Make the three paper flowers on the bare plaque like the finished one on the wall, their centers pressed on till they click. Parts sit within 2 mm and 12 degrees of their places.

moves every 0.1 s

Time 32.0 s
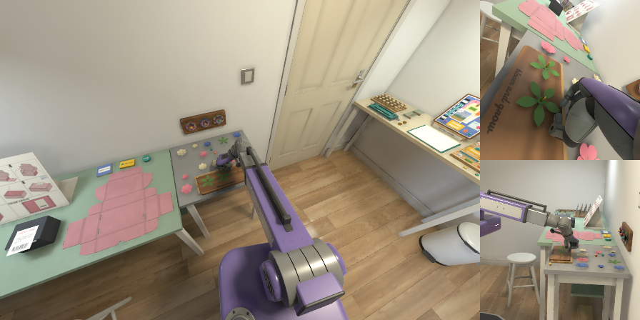C551 R478699389500600500400500503002t518533604i518563605m507536587r492531578l482532570e512643368

R501482506500502500500t499495500i499505501
R501481514500504500500t499494501i499506501
R501485528500510500500t500495500
R501491541500515500500
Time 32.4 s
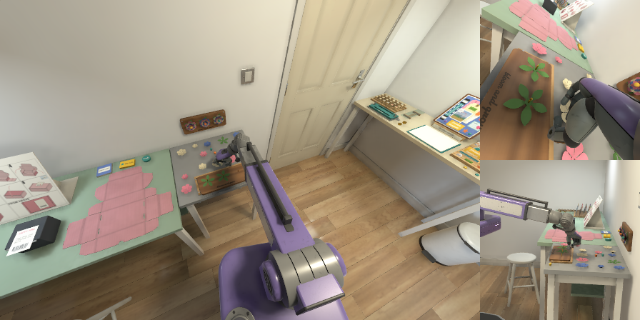C551 R478692394501600500400501509010t517527604i517569605m507536587r492531578l482532570e512638372

R502496550500518500500
R501498553501519500500
R501499555501520500500
R501499555501521500500
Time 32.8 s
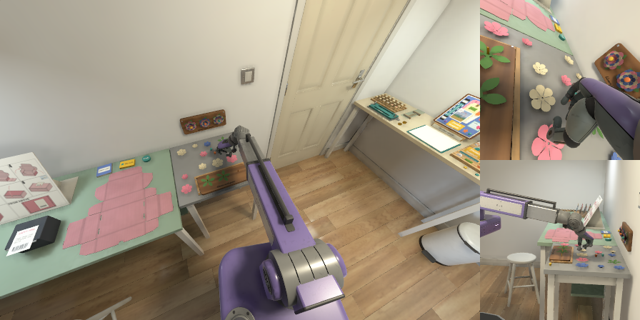C551 R478691415501600499406501534011t518526604i517569606m507536587r492531578l482532570e511637385

R501499554501520501500
R501499554501520500500
R501501555501520500500
R501502555501521500500
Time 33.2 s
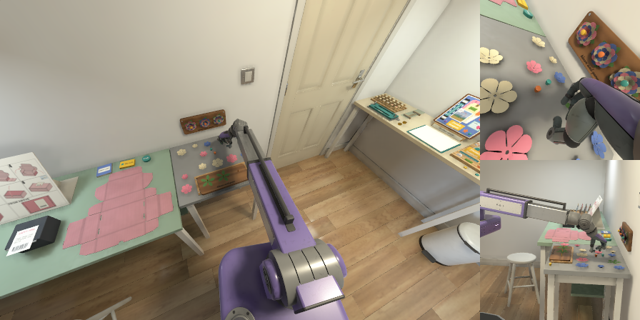C551 R478691434500600499416501555011t518526604i517569606m507536587r492531578l482532570e509638400

R501505553502521500500
R501508552502521500500
R501512543501519500500
R501514533501516500500
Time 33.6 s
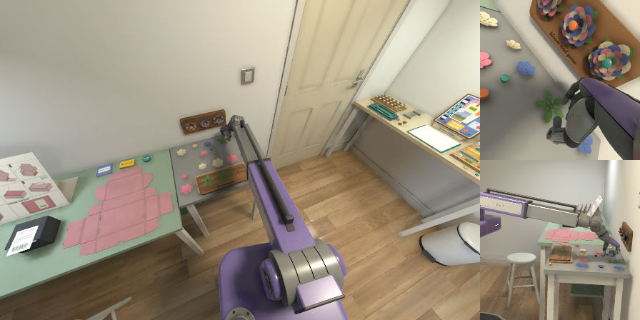C551 R479695456500600499437501578011t518526604i517569606m507536587r492531578l482532570e505641413

R501513519501513500500
R500511509501509500500
hold
hold
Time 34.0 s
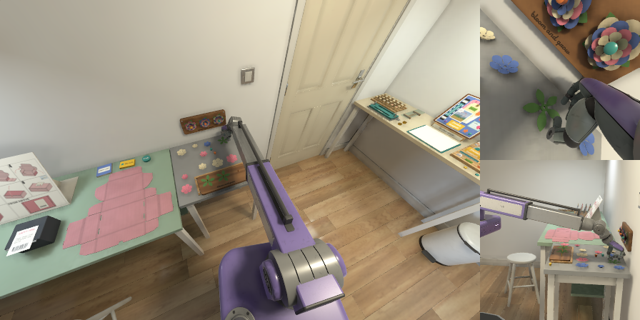C551 R479699462500600499448500585011t518526604i517569606m507536587r492531578l482532570e502645416

hold
hold
hold
R501503499
R501506499
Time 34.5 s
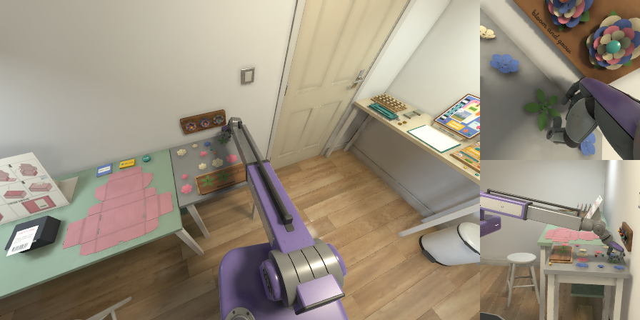C551 R479700462500600500448500585011t518526604i517569606m507536587r492531578l482532570e502645416

R501509500
R501509500
R501508499
R501505499t500502500i500498499
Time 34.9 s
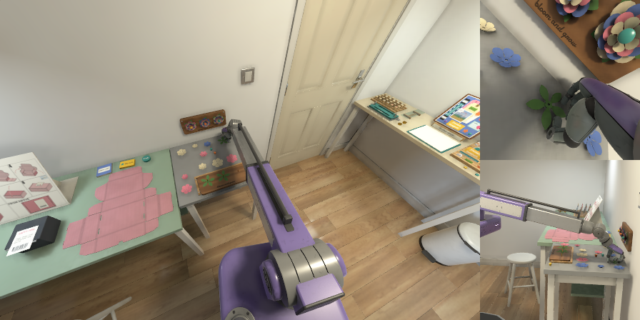C551 R479704462500600500448500585011t518526604i517569605m507536587r492531578l482532570e502649416

R501503499t500505500i501495499
hold
R501501499i501496500
Rt500502500i500496500
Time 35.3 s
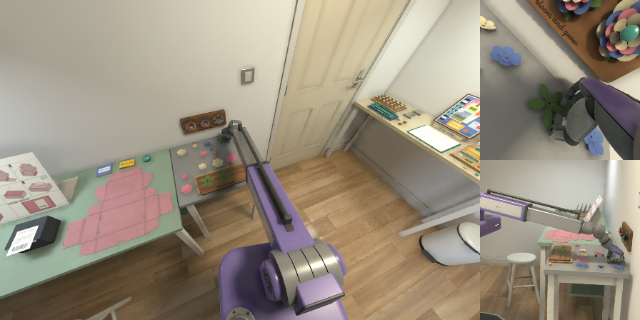C551 R479705462500600500448500585004t518531604i518564604m507536587r492531578l482532570e502650416

Ri500496500
R501500499t500502500i500496500
Rt500503500i501496499
Rt500504500i501496499
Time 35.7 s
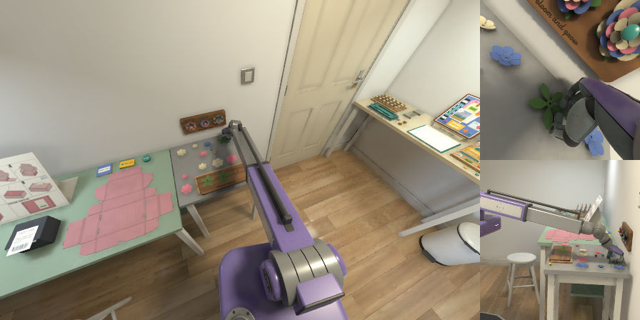C551 R479705462500600500448500585000t517533604i519559604m507536587r492531578l482532570e502650416

Rt500504500i501496499
Rt500499500i500496499
Rt500499500i499500500
Rm500500499
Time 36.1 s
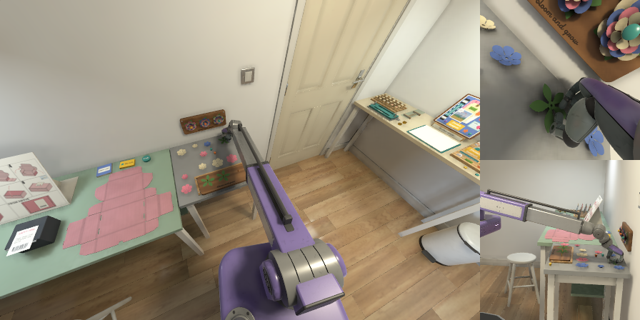C551 R479705462500600500448500585000t517534604i519557603m507536587r492531578l482532570e502650416

Rt500501500i500501500r500500498l501500499
R501498499m500500498
R501493499
R501485499m500499499
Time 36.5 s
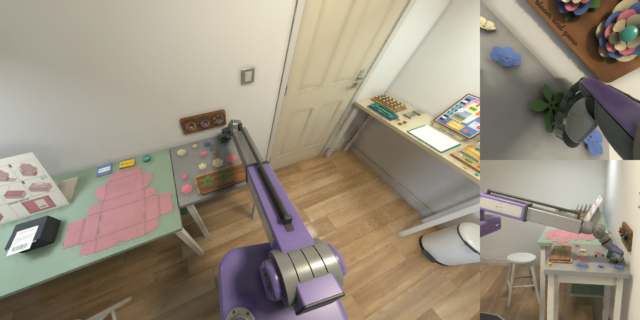C551 R479705462500600500448500585000t517535604i519558603m507536585r492531577l482532569e502649416

R501473494500497499500
R503465488500492499500
R506465476500487498500
R509472465500483498500
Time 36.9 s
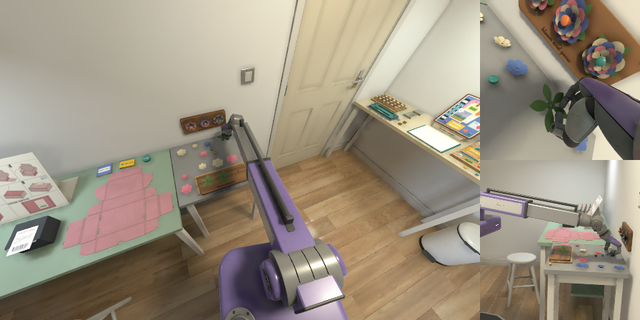C551 R480692456502600500438501578000t517535604i519558603m507535585r492531577l482532569e504639413

R510482455500481497500
R512490450500480497500r500500499
R512495449500480497500
R512498448500480497500
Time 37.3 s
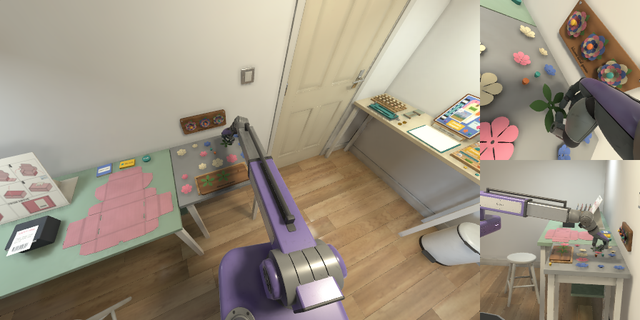C551 R484688437506600502419504559000t517535604i519558603m507535585r492531576l482532569e510634399

R512499448500480497500
R512499448500480498500
R513499447500479498500
R512500447500480497500
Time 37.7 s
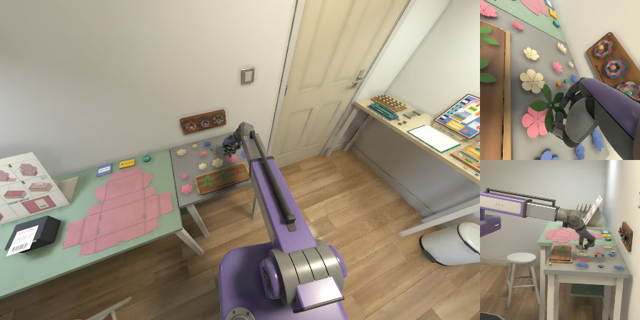C551 R489688416509599506406506535000t517535604i519558603m507535585r492531576l482532569e516633385

R512500448501480497500
R512500450501481497500
R511500456501482498500
R509500463500483498500
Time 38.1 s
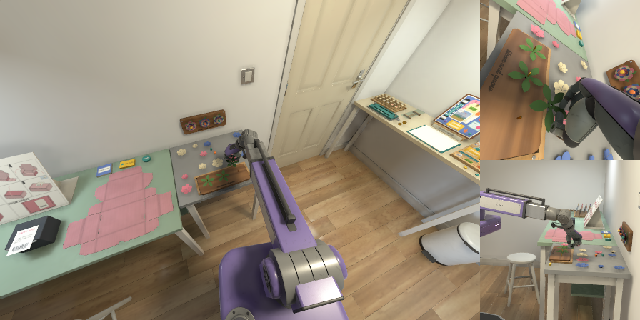C551 R493688398510599511401509510000t517535604i519558603m507535585r492531576l482532569e520633370

R507500474500487499500
R505500484500492499500
hold
R501499497
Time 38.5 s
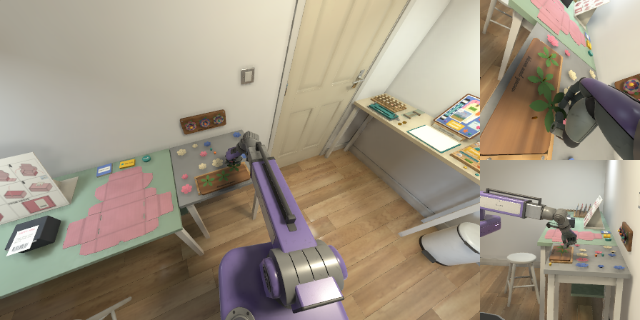C551 R494688393511599512401511500000t517535604i519558603m507535585r492531576l482532569e521632366

hold
hold
hold
R510503500501500501500
R517507499502500502500
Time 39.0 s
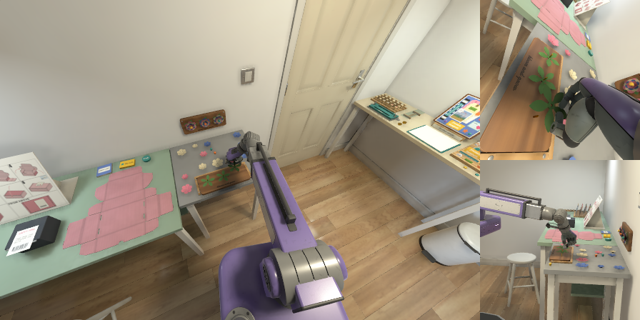C551 R496689393510599512400510501000t517535604i519558603m507535585r492531576l482532569e522633366

R518509499503501502500
R513508499503501502500
R506508499502501501500
R503508499
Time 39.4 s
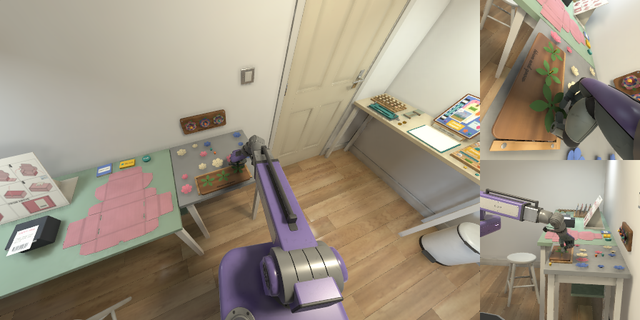C551 R500693392508599515400508502000t517535604i519558603m507535585r492531576l482532569e527636363

R501508500
R501507500
R500506500
R501505499
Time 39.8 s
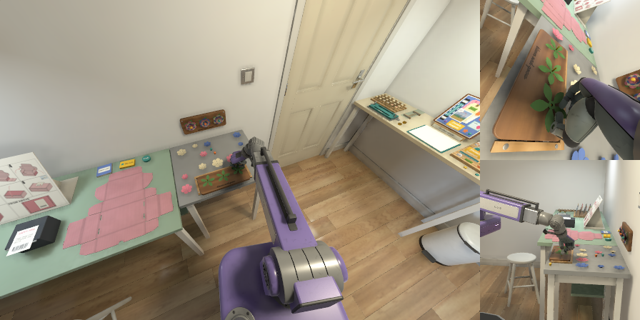C551 R500696393508598515400508502000t517535604i519558603m507535585r492531576l482532569e527639363

R501503499
hold
hold
R500503500
R500506500
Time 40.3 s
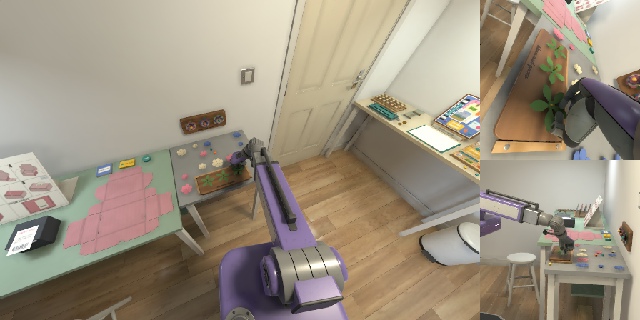C551 R500697392508598515400508502000t517535604i519558603m507535585r492531576l482532569e527640363

R501507500
R501505499
R501503499t500499500i500501501
R500502500i499503501m500501501r499500501l500501501
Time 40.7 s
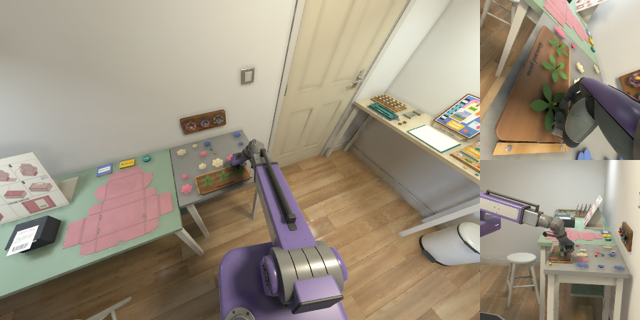C551 R500699392508598515400508502000t517535604i519558603m507535585r492531576l482532569e527642363

R501500500496500502500t500498500i499505501m500501502l500501502
R501500501492500505500
R502499503489500506500
R501500504489500506500
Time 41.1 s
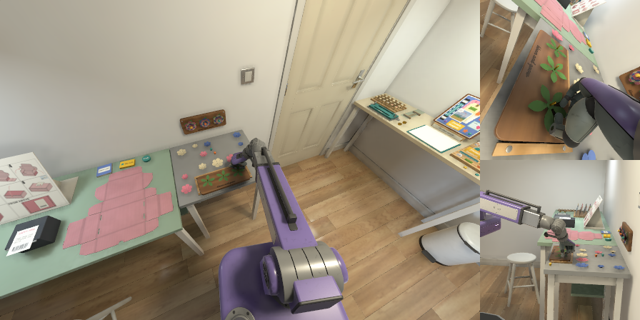C551 R500700393503600507400503502001t517533604i518563604m507536586r491531578l482532570e529643368

R501499506493500504500
R501499508
R500498510
R500497510
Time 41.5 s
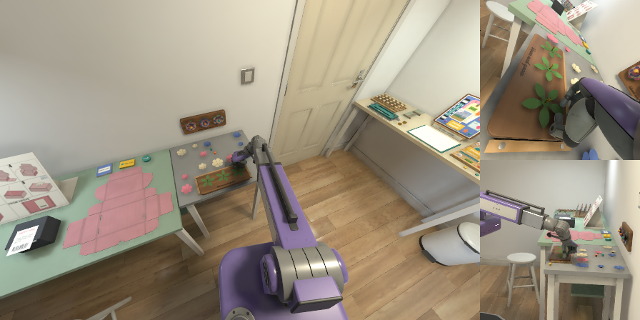C551 R500700395500600500400500501002t517533604i518563604m507536586r491531578l482532570e530644374

R500492507
R501486503
R501479500
R501474499
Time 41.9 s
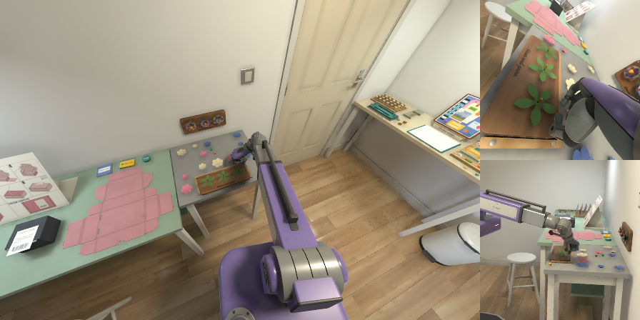C551 R500695397500600500400500501002t517533604i518563604m507536586r491531578l482532570e530640376

R500476499
R500482499
R501490500
R501495500
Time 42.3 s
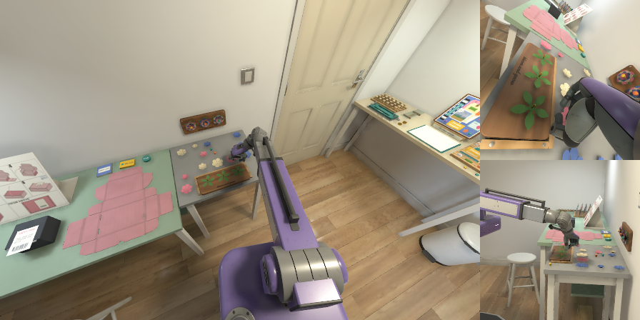C551 R500688397500600501400500501002t517533604i518563604m507536586r491531578l482532570e530634376

hold
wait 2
Rt500499501i499502502
Rt501493508i498510510
Rt501478516i497525515
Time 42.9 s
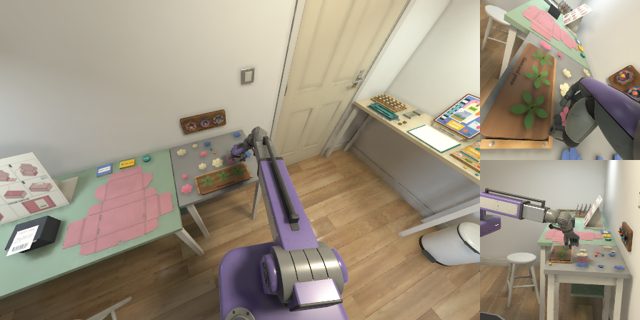C551 R500688397500600500400500501009t518528609i517569612m507536586r491531578l482532570e530634376

Rt499466516i498532512
Rt500467509i500527504
Rt499478502i500516498
Rt498490500i500507498
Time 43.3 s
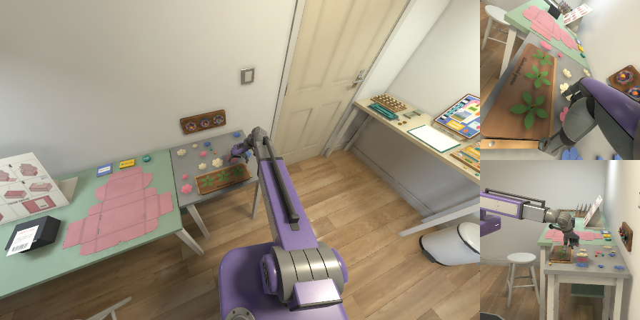C551 R500688397500600500400500501062t517492622i515602619m507536586r491531578l482532570e530634376

Ri500503499
Rt498499500
R500499501500499500500t499505500i500497501
R498499503500497500500t500508500i500493502
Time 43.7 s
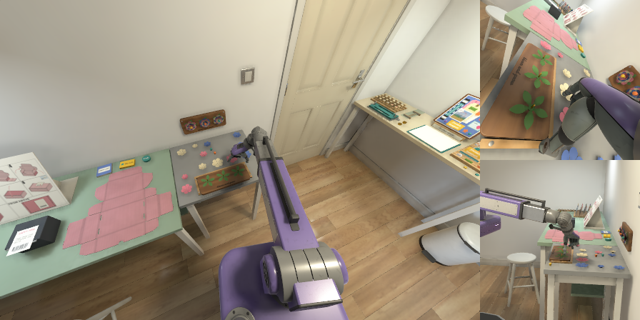C551 R500687398500600500400500501061t515493622i515601619m507536586r491531578l482532570e530634376

R494499511500495500500t500511500i500491503
R488499521500492500500t500505500i500497501
R482501530500491500500t500517501i500484503m500499498r500500498l501500499
R479503534500490500500t500501500i499500500m499500500r501500500l500500501
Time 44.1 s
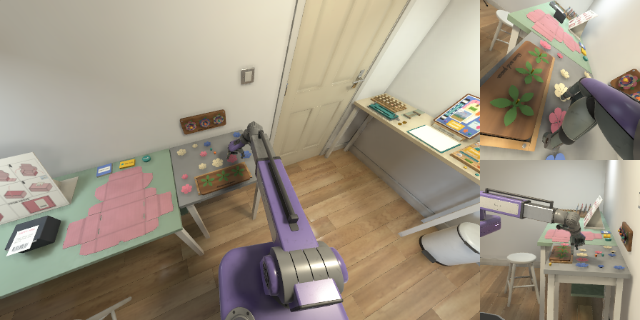C551 R494688407500600500401500490040t515507623i515589622m507536586r491531578l482532570e526634386

R481509530500490500500t500501499i500499500r501500500
R487516522500490500500i500503500m500501501r500500501
R493518512500492500500r499500500
R497514505500494500500
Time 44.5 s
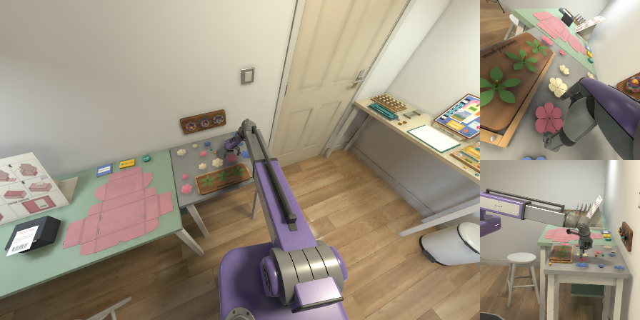C551 R489694415500600500403500478045t515504622i515591622m506536587r491531578l481532571e519639400

R500508500501496500500
R501503499
hold
hold
R501502499
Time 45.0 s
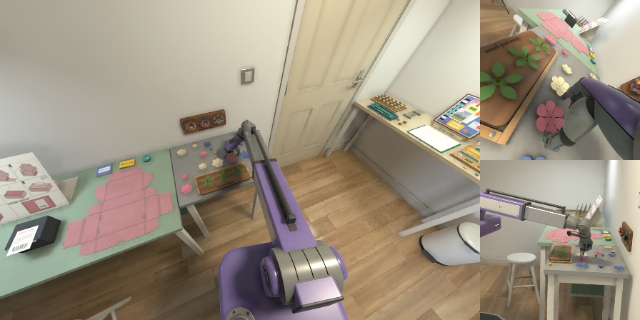C551 R489696415501600500403501475045t515504622i515591622m506537587r491531578l481532571e519641401

R501505499
R501509499
R501509500
R501508500
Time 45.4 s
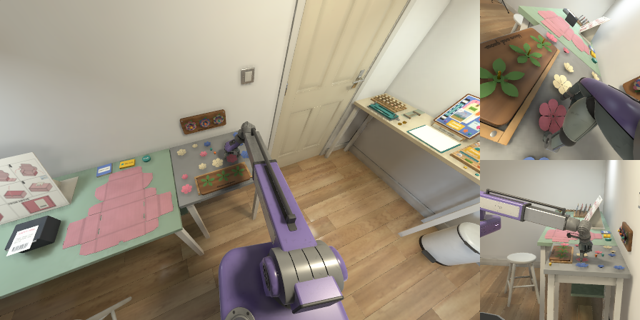C551 R489699415500600500403501475045t515504622i515591622m506537587r491531578l481532571e519644401

R501506500t500501500i500498500
R500503499t500504501i500495501
R500502499t500504500i500497500
Ri500498500
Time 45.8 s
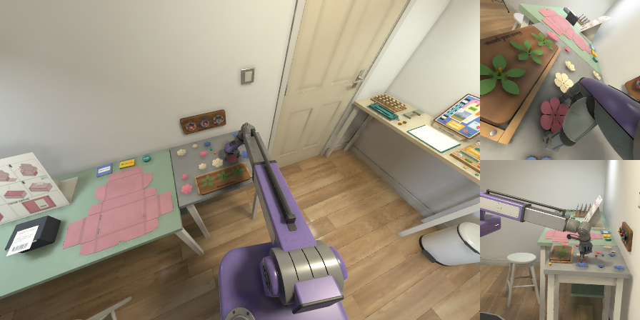C551 R489701415501600500403501475043t515504622i515588622m506537587r491531578l481532571e519646401

Rt500504500i500495500
Rt500504500
Ri500493500
Ri500491500
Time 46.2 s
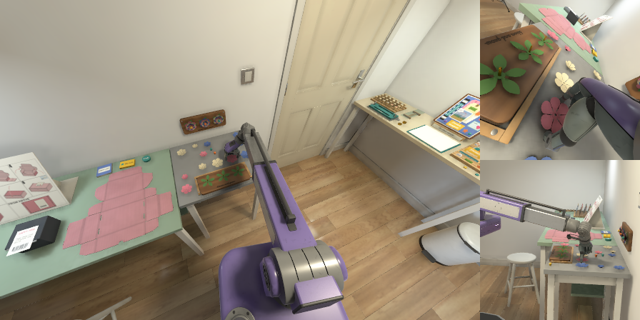C551 R489701415501600501403501475040t515505622i515583622m506537587r491531578l481532571e518645401

Rt500504500
Rt500501500i500497500
R500500499m500499499r500500498l501500499
R500495499
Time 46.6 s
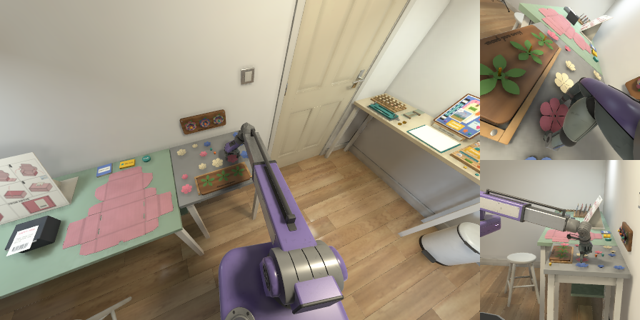C551 R489701415501600501403501475036t515506622i515579623m506536586r491531578l481532571e518645401

R500487499m500499498r500499498l501500498
R497474496500499501500r500499498
R493464490
R483465479499498501500
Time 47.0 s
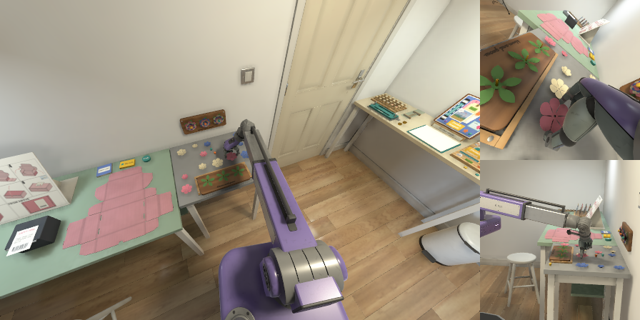C551 R488692413500600501403501474036t515506622i515579623m506535585r491531576l482532568e518638399

R474471469499497501500
R467482461500497500500
R464490457500497500500
R462497456500497500500
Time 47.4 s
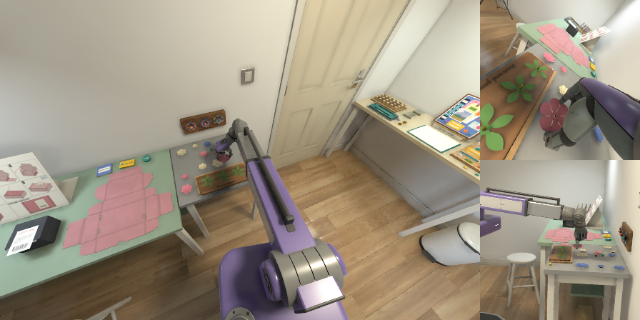C551 R476684400500600500404501471036t515506622i515579623m506535585r491531576l482532568e507631387

R461499456500497501500
R462499456500497501500
R463499456499497501500
R465499459499497500500
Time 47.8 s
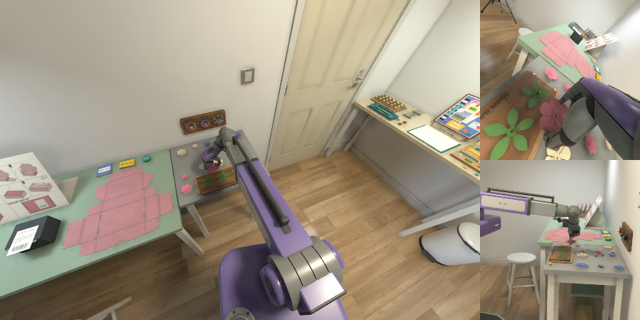C551 R460684383500600500406500467036t515506622i515579623m506535585r491531576l482532568e495631372

R469499464500497500500
R477499473
R486499482500499501500
R494499491499499501500
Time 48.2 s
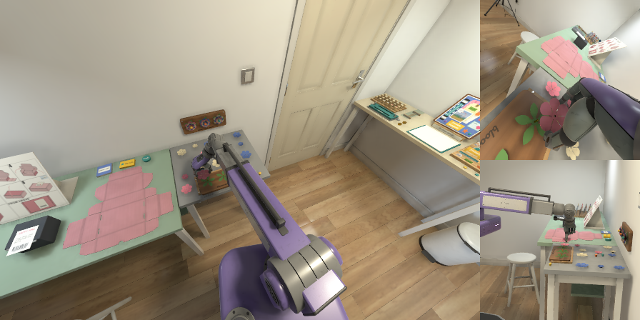C551 R450684371501600501407501464036t515506622i515579623m506535585r491531576l482532568e486631362

hold
hold
hold
R510502497
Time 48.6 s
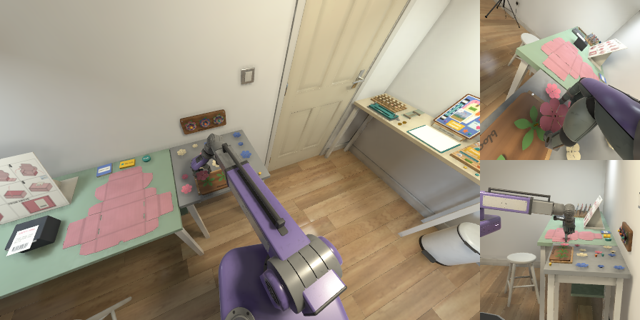C551 R449684371500600500407500463036t515506622i515579623m506535585r491531576l482532568e486631362

R517506494
R518508494
R513508496
R507509498
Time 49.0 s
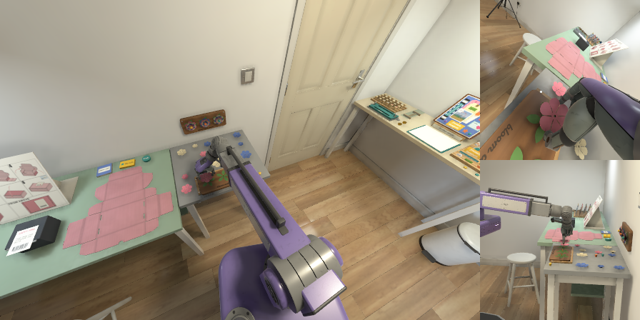C551 R455687369500600500407500463036t515506622i515579623m506535585r491531576l482532568e491634360

R503509499
R501507500
R501506500
R501506499
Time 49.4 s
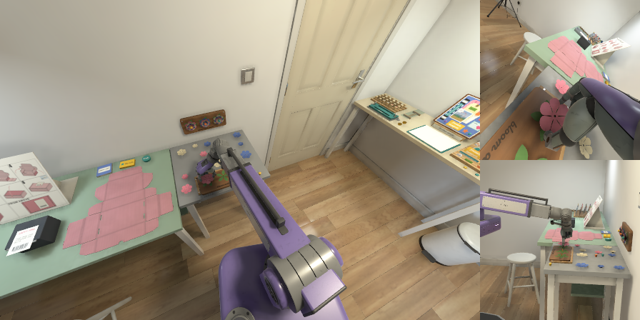C551 R456691369500600500407500463036t515506622i515579623m506535585r491531576l482532568e491636360

R501506499
hold
hold
hold
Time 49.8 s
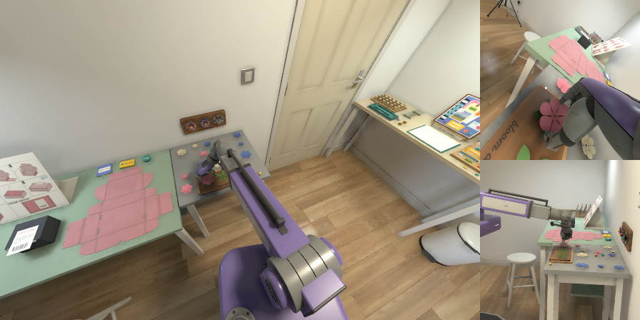C551 R456692369500600500407500463036t515506622i515579623m506535585r491531576l482532568e491638360

R501501500
R501503500
R501504500
R501503500
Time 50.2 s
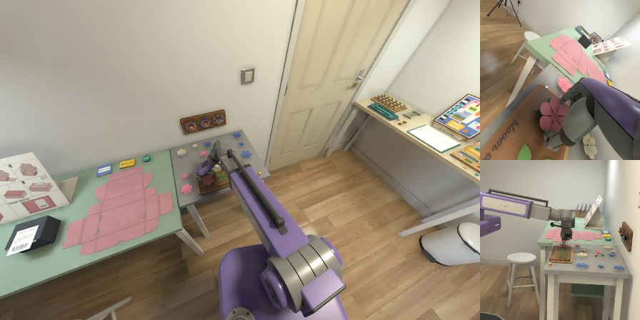C551 R456694369500600500407500463036t515506622i515579623m506535585r491531576l482532568e491639360

R501502500i500499500
R501501499t500499500i500501500
hold
Rt500498500i500501500
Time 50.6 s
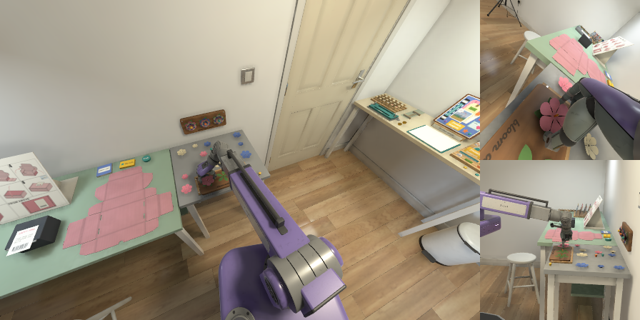C551 R456695369500600500407500463038t515505622i515580623m506535585r491531576l482532568e491640360

R501499500i500502500
R501498500t500497500i500504500
R501493500t500494500i500509500m500500501r500500501l500500501
R501488500t500499500i500506500l500500502
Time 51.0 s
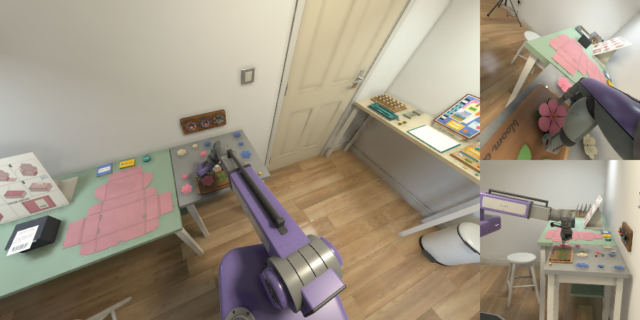C551 R455693369500600500407500463046t515500622i515586623m506535585r491531577l481532569e491639360

R503484505500502500500t500498500i500506499m500501502
R505484512500504500500i500504499r500501501
R509488525500506500500t500499500l501501501
R512492538500509500500t500501500i500501500
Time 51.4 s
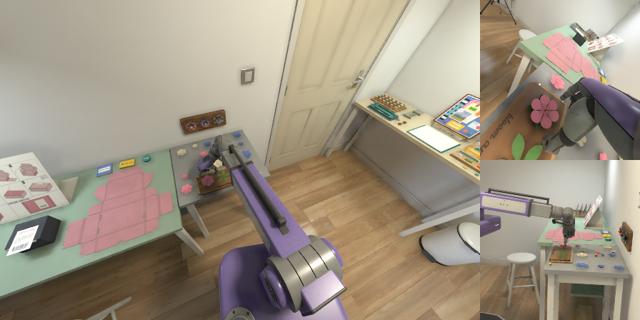C551 R457688374500600500405500468049t515499622i515591622m506536586r491531578l481532570e493635364

R514496548500511500500t500502500
R516498553501511500500t500503500
R516500552501511500500t500503500
R516502549501511500500t500503500
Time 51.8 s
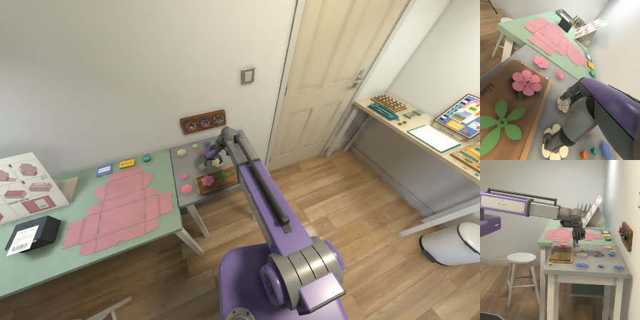C551 R463688396500600500401500484046t515503622i515591622m506536587r491532578l482532570e498634378

R513510540501511500500
R509517528501510500500t500501500
R506519515500509500500
R503514506500507500500
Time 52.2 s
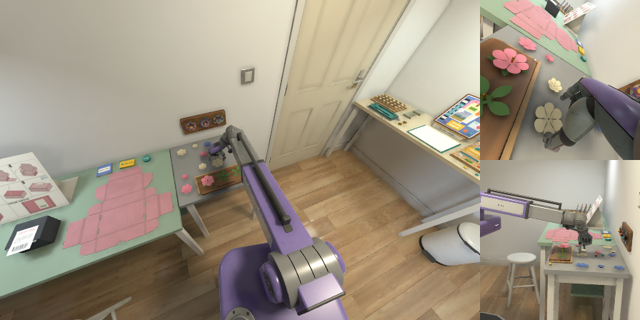C551 R466694406500600499400500497044t515504622i515591622m506536587r491532578l482532570e501639387

R501508500
hold
R501500499501500500500
hold
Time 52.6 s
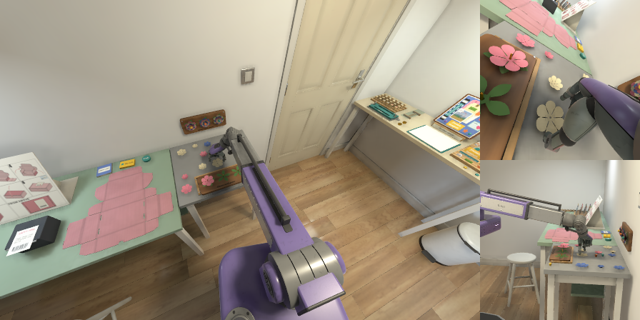C551 R466696406500600500400500499044t515504622i515591622m506536587r491532578l482532570e501641386

hold
R501501499
R501505499
R501508499
